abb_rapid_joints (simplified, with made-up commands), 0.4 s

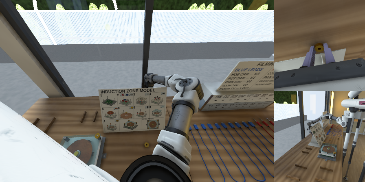R joints 11 102 -123 73 -58 83 22, 751 170 19, -31 -16 -94, 47 -88 0, 25. Torso joints 676. Base. Camera 245 36 633, 66 32 -68, 44 -90 0
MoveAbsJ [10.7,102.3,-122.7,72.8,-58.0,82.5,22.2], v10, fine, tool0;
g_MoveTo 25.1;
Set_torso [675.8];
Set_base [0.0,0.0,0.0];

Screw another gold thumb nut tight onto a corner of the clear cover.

MoveAbsJ [11.0,103.1,-122.2,73.2,-57.6,83.1,22.3], v10, fine, tool0;
g_MoveTo 0.0;
